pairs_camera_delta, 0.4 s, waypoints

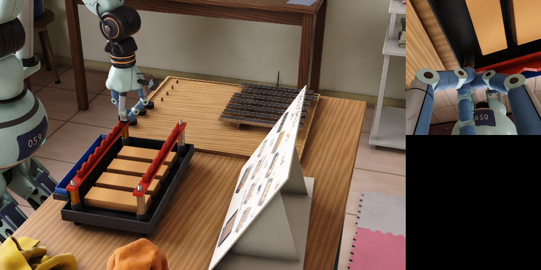R -190 -42 1488, 1 88 48, -89 23 -39, 1, tips 0 -5 140, -4 6 136, -10 -10 136. Base. Camera 1585, -1 -87 -48

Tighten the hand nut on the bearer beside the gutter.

position x=+0 y=-3 z=+4 rotation rx=+0.0 ry=+0.0 rz=+0.2 grip=-1 thumb thumb_x=+0 thumb_y=-9 thumb_z=+7 index index_x=+16 index_y=+0 index_z=+10 middle middle_x=-5 middle_y=+19 middle_z=+10 | base forward=+0 left=+0 turn_left=+0.0
